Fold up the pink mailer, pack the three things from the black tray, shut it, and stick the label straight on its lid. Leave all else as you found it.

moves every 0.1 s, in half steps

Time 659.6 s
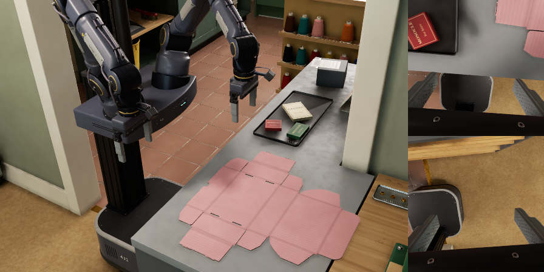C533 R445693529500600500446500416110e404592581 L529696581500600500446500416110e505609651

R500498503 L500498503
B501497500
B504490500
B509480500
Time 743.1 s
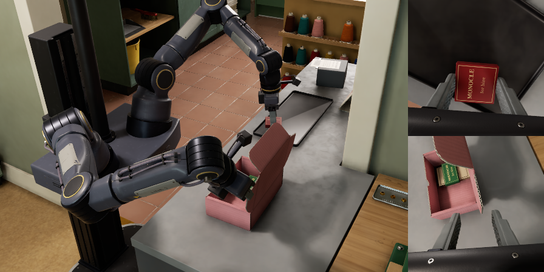C533 R517676459532579552575512435045e431666445 L556716600511599499486500401057e507629659

L465412430500510500500e498460468
L450422397500514500500e516468451
L445446381500514500500e534482438
L441462371500514500500e548494426
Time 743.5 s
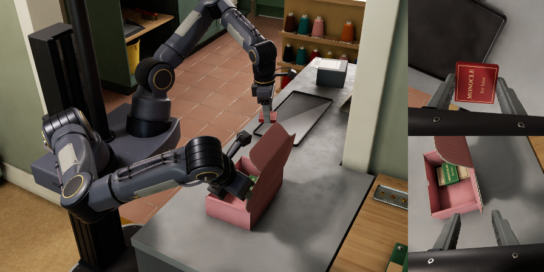C533 R517676459532579552575512435045e431666445 L548702581511599498478500403057e509623651

L439472368500514500500e555502415
L438480364498514501500e558510406
L440486365498514501500e556514395
L440490363499516498500e551518384
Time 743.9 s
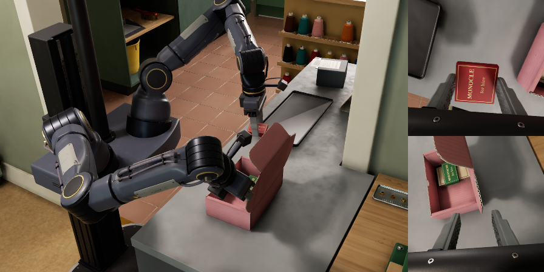C533 R517676459532579552575512435045e431666445 L536697554510599497468500405057e520624632

L441494364499516498500e543522375
L444498365500514500500e531526371
L446502364498514501500e519528364
L446508361498514501500e510532360
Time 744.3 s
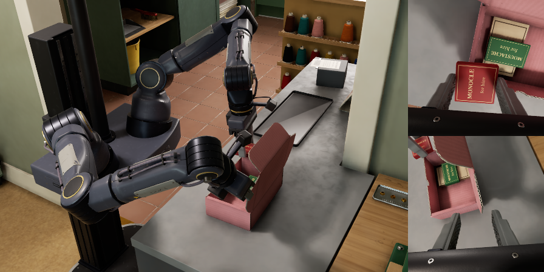C533 R517676459532579552575512435045e431666445 L525697526510599497459501409057e527629605

L450512363497514499500e498536363
L459524362499514498500e488544363
L471534374499514498500e479548375
L486526419
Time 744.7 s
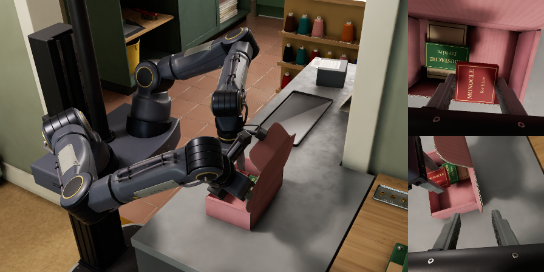C533 R517676458532579552575512435045e430666445 L516702498509599496450501413057e525637578

L495510470497504499500
hold
hold
hold
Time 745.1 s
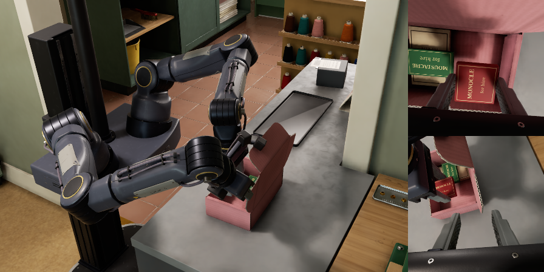C533 R517676459532579552575512435045e430666445 L516703494510599495449500414057e524638574

hold
L501500502
hold
hold
hold
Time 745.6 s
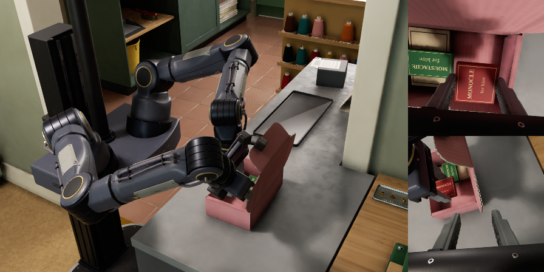C533 R517676458532579552575512435045e430666445 L516703494509599495449500414057e524638574

L502530503
L504560502
L502574503
L499568503e511538491
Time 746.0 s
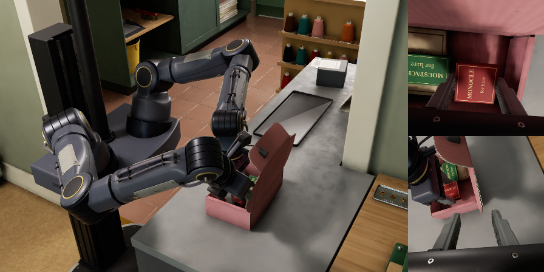C533 R517676458532579552575512435045e430666445 L517713494509599495449501414057e525642573

L499548503e509530496
L499532503500498500510e506524494
L499514503e502512496
Le501506497
